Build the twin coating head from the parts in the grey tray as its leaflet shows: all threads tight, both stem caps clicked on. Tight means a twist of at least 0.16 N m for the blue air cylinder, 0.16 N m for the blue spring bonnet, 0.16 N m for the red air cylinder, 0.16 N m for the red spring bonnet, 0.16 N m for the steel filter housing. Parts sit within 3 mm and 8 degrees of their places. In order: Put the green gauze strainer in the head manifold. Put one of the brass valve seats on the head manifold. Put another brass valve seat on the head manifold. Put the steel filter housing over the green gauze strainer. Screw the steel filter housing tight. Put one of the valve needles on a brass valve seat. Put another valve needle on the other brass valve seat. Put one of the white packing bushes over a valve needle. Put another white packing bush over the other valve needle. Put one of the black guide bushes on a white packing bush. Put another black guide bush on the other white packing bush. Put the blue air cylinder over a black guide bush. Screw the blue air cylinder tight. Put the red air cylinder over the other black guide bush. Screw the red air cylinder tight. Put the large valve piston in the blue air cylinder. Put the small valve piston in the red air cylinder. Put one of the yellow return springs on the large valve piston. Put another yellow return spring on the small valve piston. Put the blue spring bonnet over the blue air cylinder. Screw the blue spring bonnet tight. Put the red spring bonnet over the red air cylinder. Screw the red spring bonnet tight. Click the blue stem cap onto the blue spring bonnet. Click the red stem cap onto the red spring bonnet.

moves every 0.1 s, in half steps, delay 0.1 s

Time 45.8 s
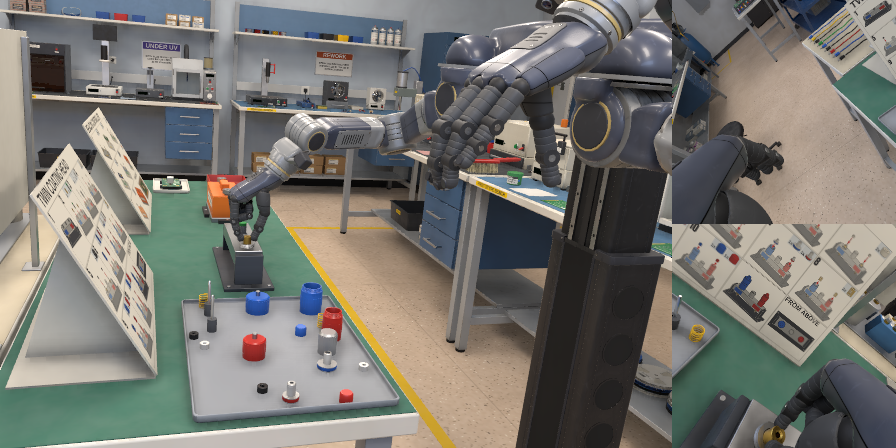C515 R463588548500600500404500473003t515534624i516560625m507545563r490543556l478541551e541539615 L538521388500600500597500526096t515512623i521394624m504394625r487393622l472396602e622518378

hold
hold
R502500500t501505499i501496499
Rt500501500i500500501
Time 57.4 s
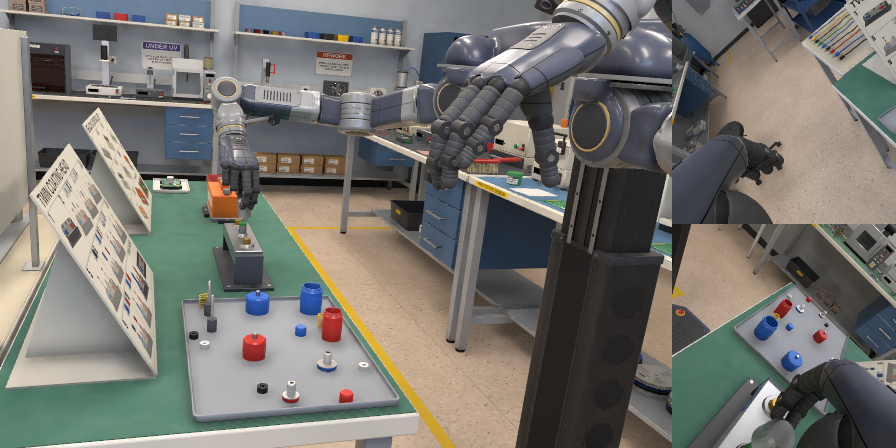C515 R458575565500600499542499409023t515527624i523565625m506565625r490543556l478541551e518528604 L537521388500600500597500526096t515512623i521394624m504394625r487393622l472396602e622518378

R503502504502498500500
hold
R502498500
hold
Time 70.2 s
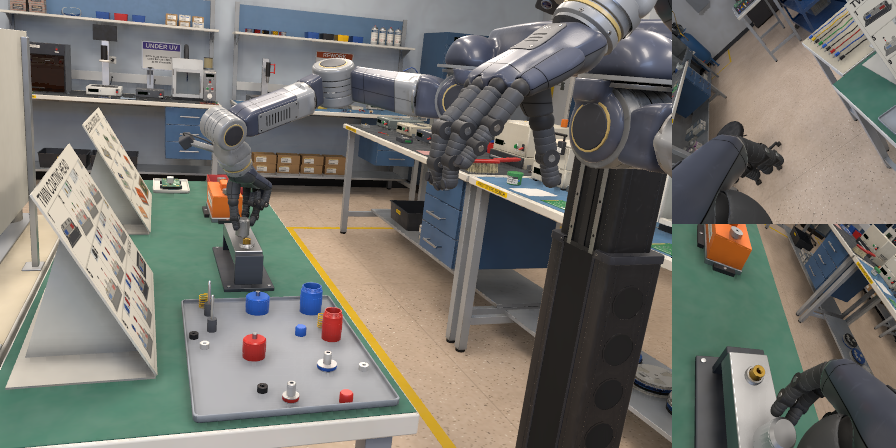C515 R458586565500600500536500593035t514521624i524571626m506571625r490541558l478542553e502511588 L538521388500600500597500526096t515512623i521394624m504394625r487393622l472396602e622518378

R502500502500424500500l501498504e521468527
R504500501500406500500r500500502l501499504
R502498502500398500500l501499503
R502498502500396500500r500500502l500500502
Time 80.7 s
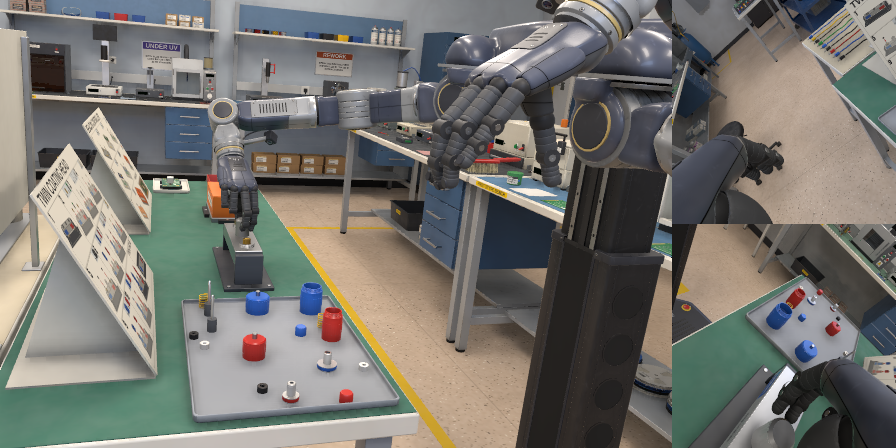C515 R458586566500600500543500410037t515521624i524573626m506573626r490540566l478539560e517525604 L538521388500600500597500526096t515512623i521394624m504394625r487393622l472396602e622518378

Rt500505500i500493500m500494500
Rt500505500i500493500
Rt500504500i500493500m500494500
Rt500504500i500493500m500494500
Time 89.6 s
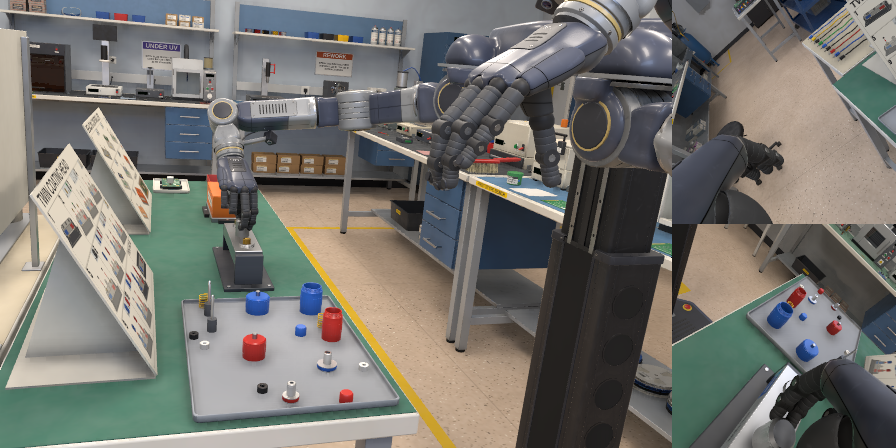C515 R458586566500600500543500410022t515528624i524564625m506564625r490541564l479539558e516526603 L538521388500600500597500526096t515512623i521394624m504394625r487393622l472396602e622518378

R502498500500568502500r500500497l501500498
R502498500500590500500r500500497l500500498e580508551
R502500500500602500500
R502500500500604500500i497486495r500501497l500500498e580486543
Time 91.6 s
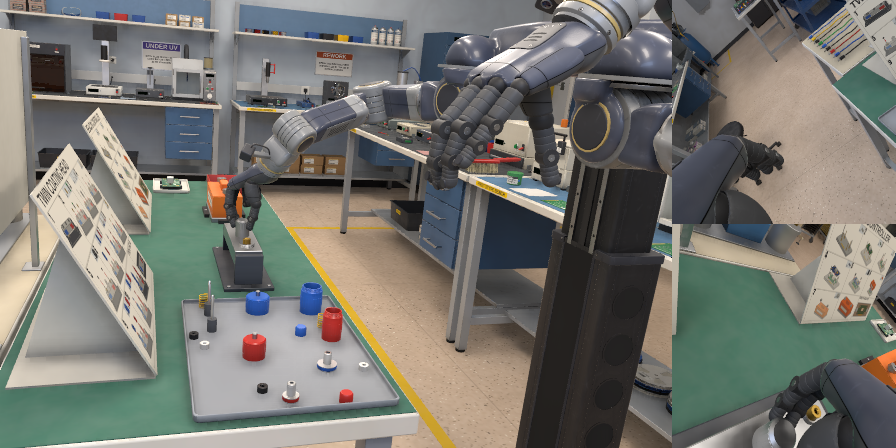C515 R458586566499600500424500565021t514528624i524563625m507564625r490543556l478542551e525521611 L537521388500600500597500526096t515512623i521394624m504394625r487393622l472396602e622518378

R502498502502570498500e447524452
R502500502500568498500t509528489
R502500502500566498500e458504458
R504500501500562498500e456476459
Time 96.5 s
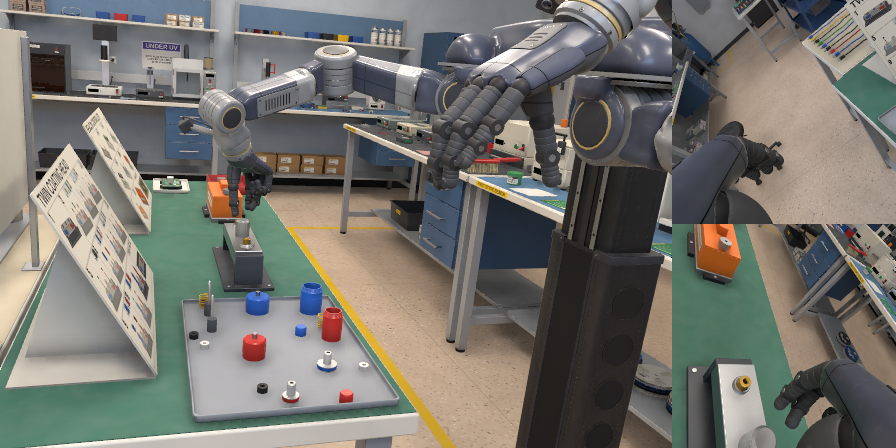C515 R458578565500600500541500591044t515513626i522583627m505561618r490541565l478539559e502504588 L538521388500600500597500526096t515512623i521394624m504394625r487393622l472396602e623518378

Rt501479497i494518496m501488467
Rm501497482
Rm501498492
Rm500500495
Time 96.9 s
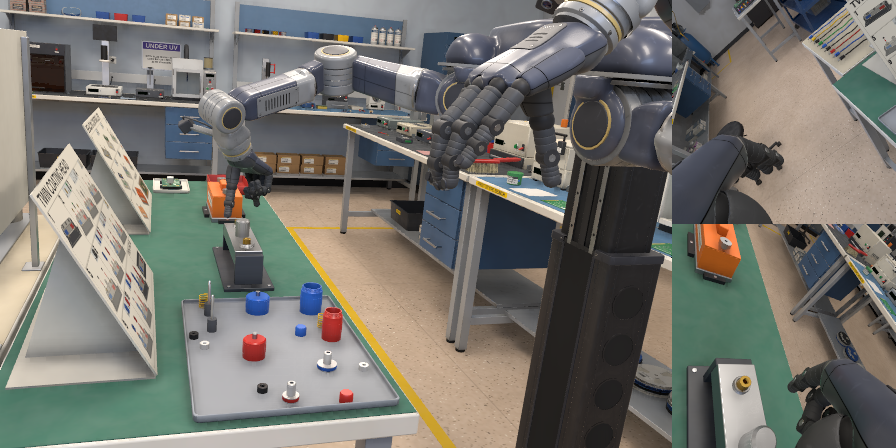C515 R458578565500600500541500591071t516489623i516606624m506543579r490541565l478539559e502504588 L538521388500600500597500526096t515512623i521394624m504394625r487393622l472396602e623518378

hold
hold
Rm500500499
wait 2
R500500490500494500500t499505501i499489502e494488487
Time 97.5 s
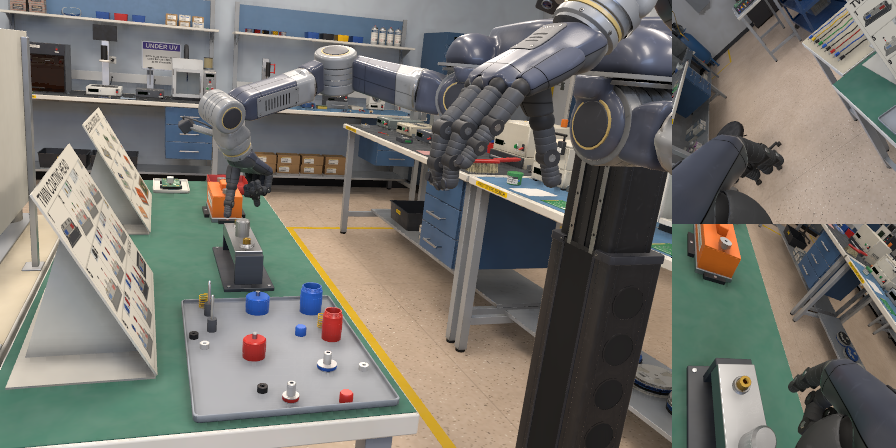C515 R458578565500600500541500591072t516488623i515606623m506543574r490541565l478539559e502504588 L538521388500600500597500526096t515512623i521394624m504394625r487393622l472396602e623518378

R500500474500488500500t499512501i499482502e490478477
R498500454500478500500t500513501i500484501e484484468
R497500438500470500500t500513500i500488500e481492463
R497502434500466502500t500512500i500488500
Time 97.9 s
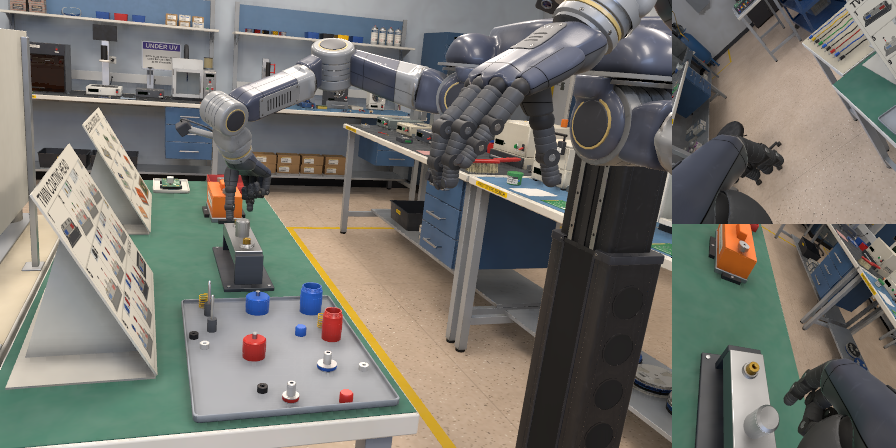C515 R457578558500600500529500596051t515500624i515588625m506543574r490541565l478539559e501501584 L538521388500600500597500526096t515512623i521394624m504394625r487393622l472396602e623518378

R497502438498464500500t500512500i500488500
R496502442498464500500t500512500i500488500
R496504444500464500500t500511500i500488500
R498504443500464500500t500509500i500488500e488496466
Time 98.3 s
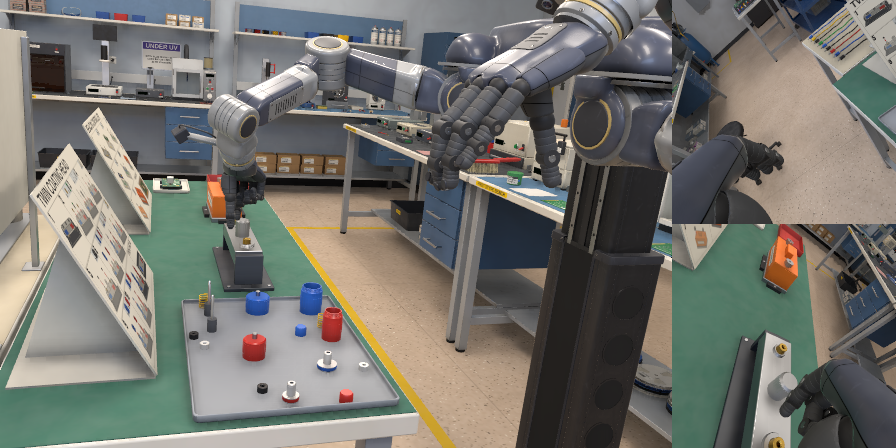C515 R456579544500600500503500600028t515515624i515573625m506543574r490541565l478539559e497501577 L538521388500600500597500526096t515512623i521394624m504394625r487393622l472396602e623518378

R499504445500464500500t500509500i500494500e491494469
R497504446500466500500t500510500i500494500e491498471
R497504448498466500500t500505500i500498500e491500471
R497506448498464500500t501506499i502489498m500500499
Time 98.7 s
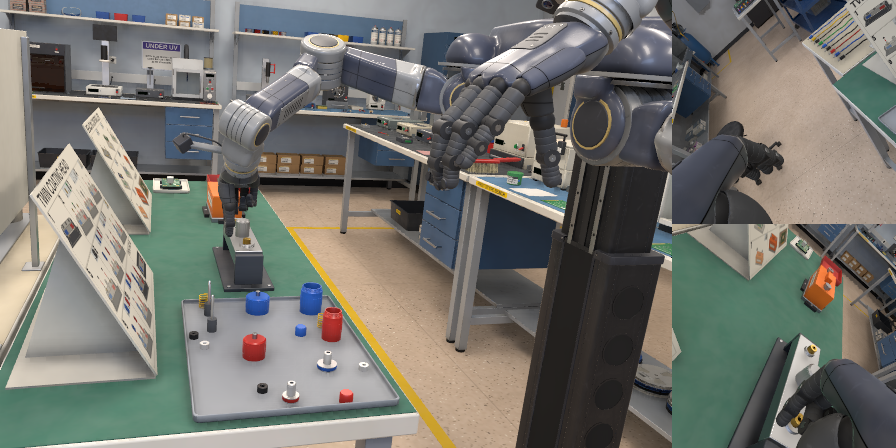C515 R455580531500600500476500597012t515527625i515564626m506543574r490541565l478539559e495500570 L538521388500600500597500526096t515512623i521394624m504394625r487393622l472396602e623518378

R497506448500464502500t500503500i500499500m500501500
R497506446500464500500t501506498i501494498
R498508443498464500500t501515495i502488495m500500497r500500498l501500498
R496510444498466500500t499501501i499503501m500499500r500499501l501500500
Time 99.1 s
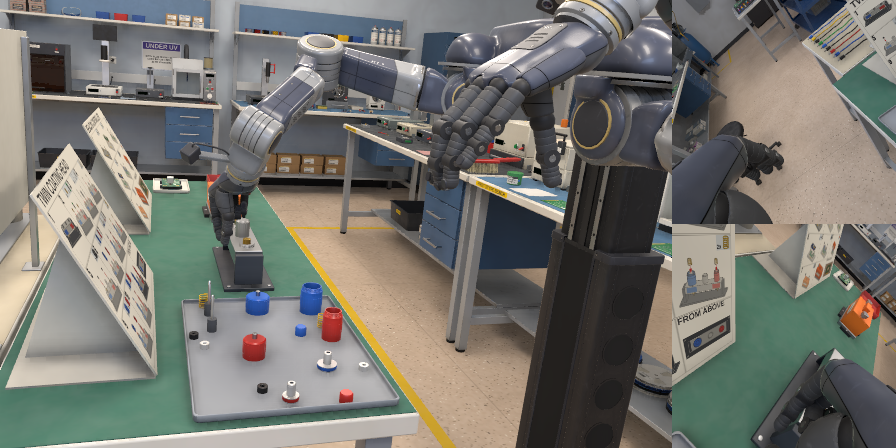C515 R454581519500600500450500587003t516533623i516557624m506544574r490541565l478539559e493501564 L538521388500600500597500526096t515512623i521394624m504394625r487393622l472396602e623518378

R496512442500466500500t499496502l500500501
R495516438500464502500m500500502
R498522440498466502500
R498520456498476500500i500501500
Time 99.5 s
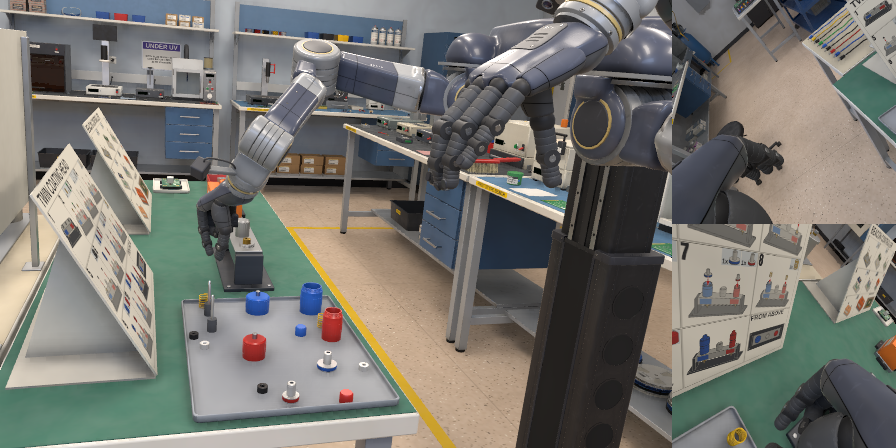C515 R453585506500600501429499571005t515532624i515561626m506543574r490540566l478539560e492504557 L538521388500600500597500526096t515512623i521394624m504394625r487393622l472396602e623518378

R500516474500486500500
R500510488
hold
R503498504498500500500
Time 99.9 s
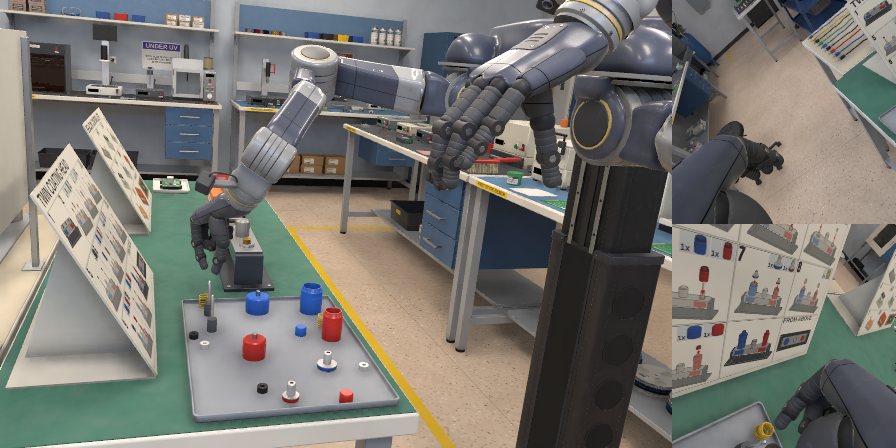C515 R453588500500600501423499564006t515532624i516561626m506544574r490540566l478539560e491506553 L538521388500600500597500526096t515512623i521394624m504394625r487393622l472396602e623518378

R503498504
R501500504
R500506502
R503516504
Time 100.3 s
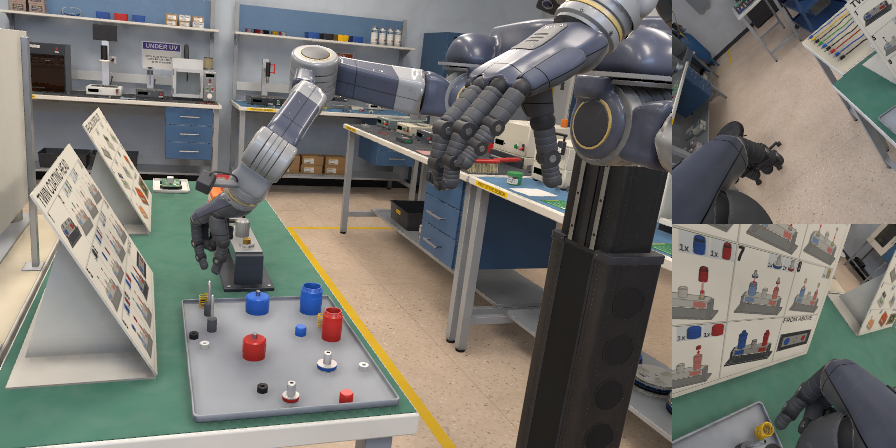C515 R453588500500600500423500564006t515532624i516561626m506544574r490540566l478539560e491507553 L538521388500600500597500526096t515512623i521394624m504394625r487393622l472396602e623518378

R503528504
R502536502e499518492
R502530502e500512490
R502520502
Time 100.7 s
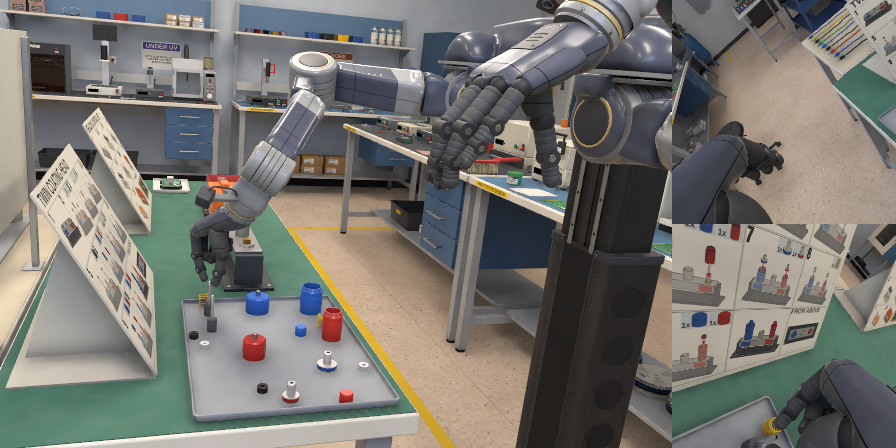C515 R453594500500600500423500564006t515532624i516561626m506544574r490540566l478539560e491510552 L538521388500600500597500526096t515512623i521394624m504394625r487393622l472396602e623517378

R502508502
hold
Rt500504500i500495500
Rt500505500
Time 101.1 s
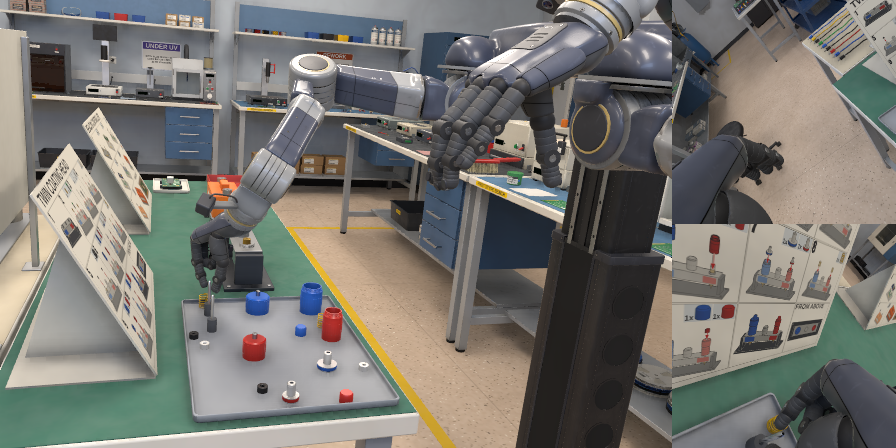C515 R453596500500600500423500564006t515532624i516561626m506544574r490540566l478539560e491511551 L538521388500600500597500526096t515512623i521394624m504394625r487393622l472396602e622518378

Rt500505500i501494500
Rt500505500i501494500
Rt500504500i501494499
Rt500501500i500496499
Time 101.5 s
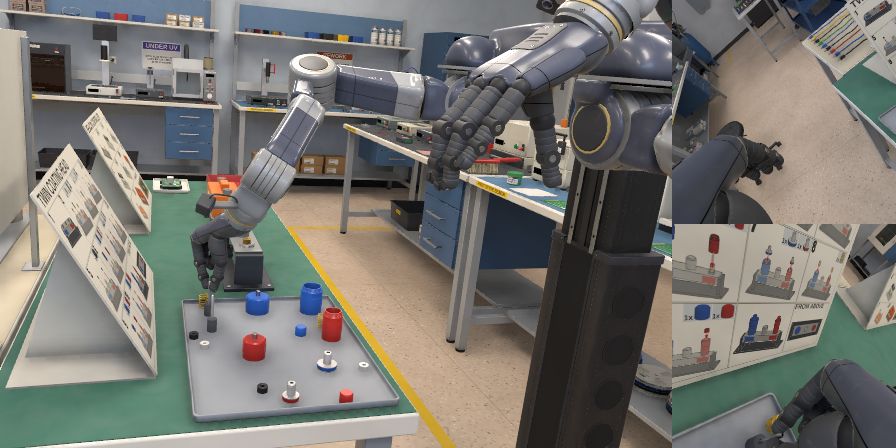C515 R453596500500600500423500564000t515537625i516555626m506544574r490540566l478539560e491511551 L538521388500600500597500526096t515512623i521394624m504394625r487393622l472396602e622518378

Rt501505498i501494498m500500499r500501499l501500499
Rt501507497i501493497m500500497r500500497l501500497
Rt500508497i501492497
Rm500500497r500500497l500500497
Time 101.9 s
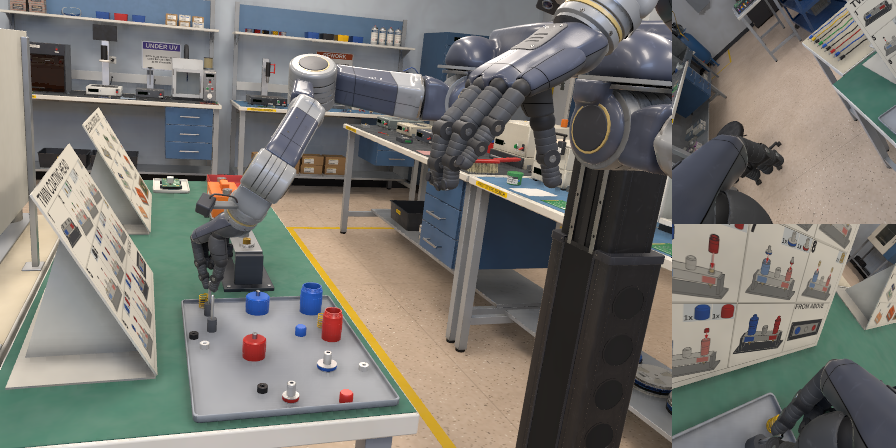C515 R453596500500600500423500564000t515537624i516553626m506544572r490540564l479539558e491511551 L538521388500600500597500526096t515512623i521394624m504394625r487393622l472396602e622518378

Ri501493498m500500497r500500497l500500498
Rt501507498m500500497r500500497l500500498
Ri501492498m500500497r500500497l500501498
hold
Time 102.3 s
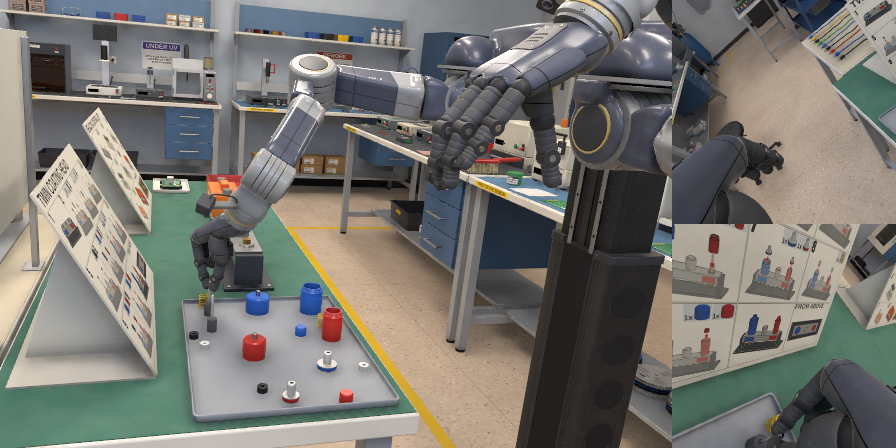C515 R453596500500600500423500564000t515538624i516553626m506544569r490540561l479540555e491511551 L538521388500600500597500526096t515512623i521394624m504394625r487393622l472396602e622518378

Rm500500497r500501498l500501498
R501500504
hold
Rr499502499
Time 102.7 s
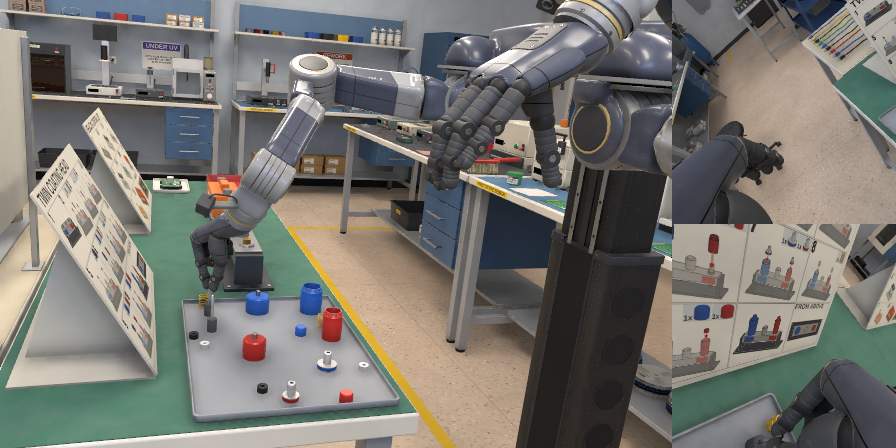C515 R453596500500600500423500564000t515537624i516553626m506544566r490541559l478541553e491511551 L538521388500600500597500526096t515512623i521394624m504394625r487393622l472396602e622518378

hold
hold
Re499510504
Re499520508
Re500530512 Le496502499
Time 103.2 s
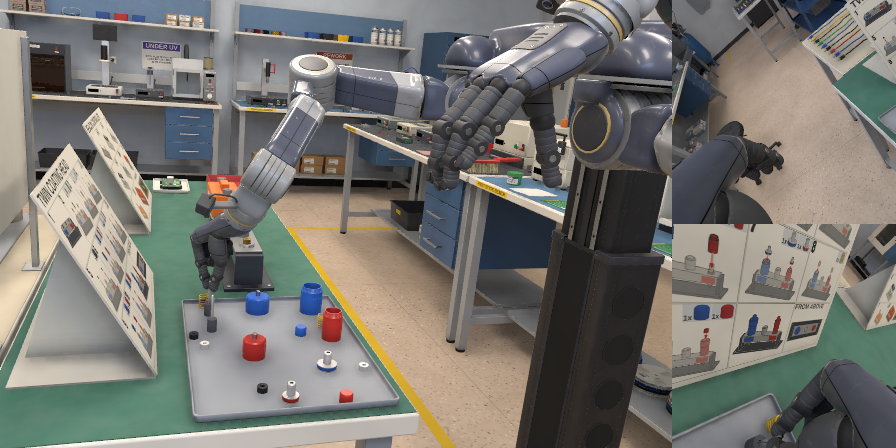C515 R453596500500600500423500564000t515537624i516553626m506544565r490542558l478541553e491512552 L538521388500600500597500526096t515512623i521394624m504394625r487393622l472396602e622518378

R503494504e502528514
R503484504
R503472504
R502456502
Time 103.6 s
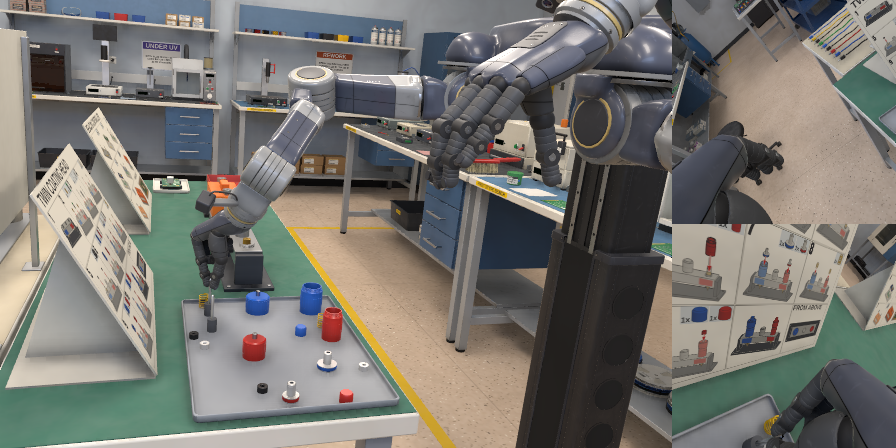C515 R453595501500600500423500564000t515537624i516553626m506544565r490542558l478541553e491516555 L538521388500600500597500526096t515512623i521394624m504394625r487393622l472396602e623518378

R504442511
R508436535e507460539
R512438561e512454561
R517448578e519462576
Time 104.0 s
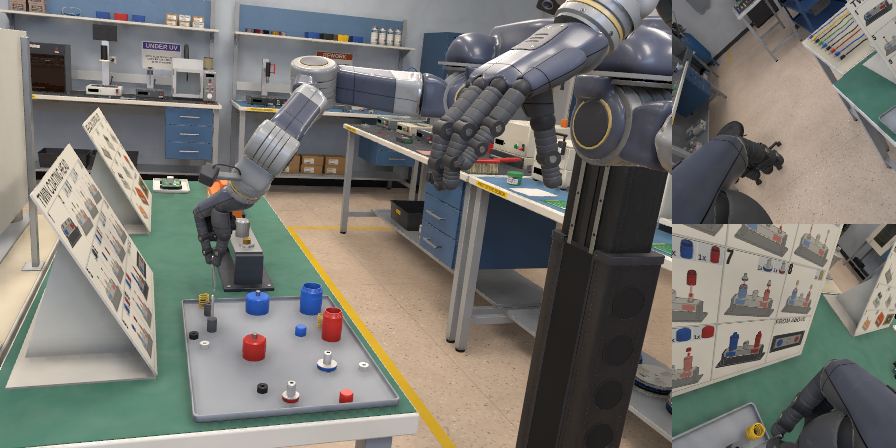C515 R454584503500600500423500564000t515537624i516552626m506544565r490542558l478541553e492509559 L538521387500600500596500526096t515512623i521394624m504394625r487393622l472396602e622518378

R519458588e526464583
R520470594e535468587
R521476596e540476582
R521482596t502508498i501494498m500501500e549476585
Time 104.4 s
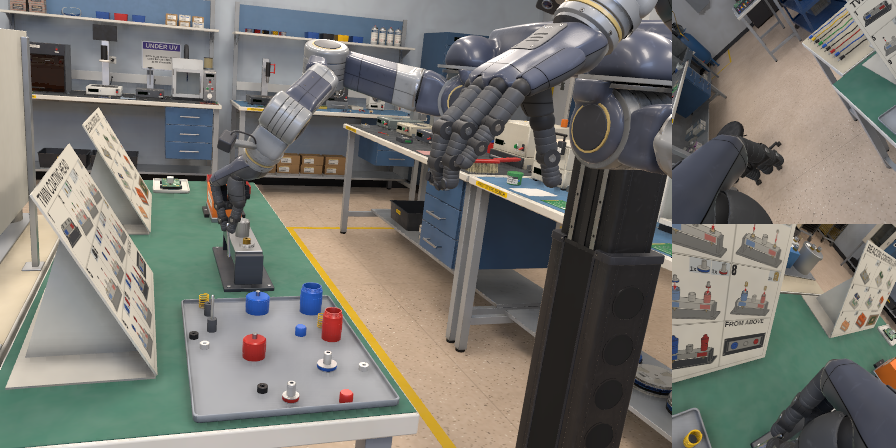C515 R457574522499600500423500564000t515537624i516552626m506544565r490542558l478541553e498501577 L538521388500600500597500526096t515512623i521394624m504394625r487393622l472396602e622518378

R520488594e552488580
R519494586e552514576
R516500570e545522563
R512506549e531510537
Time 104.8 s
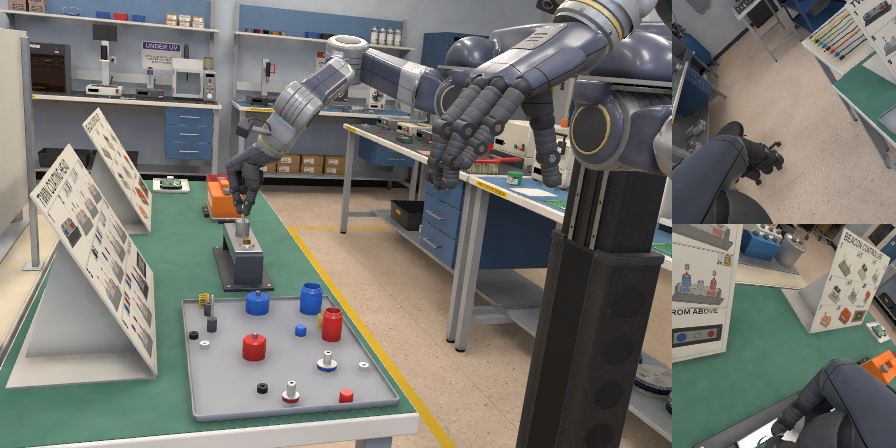C515 R461572542500600500423500564000t515538624i516553626m506545565r490542558l478541553e509500596 L538521388500600500597500526096t515512623i521394624m504394625r487393622l472396602e622518378

R509506527
hold
hold
hold
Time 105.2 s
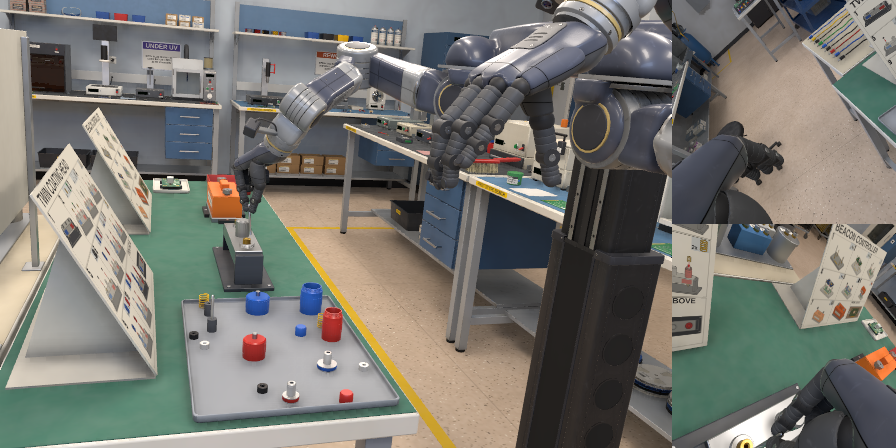C515 R463573549500600500423500564000t515538624i516554626m506545565r490542558l478541553e514501601 L538521388500600500597500526096t515512623i521394624m504394625r487393622l472396602e622518378

hold
R495506505
R489512506
R492514503
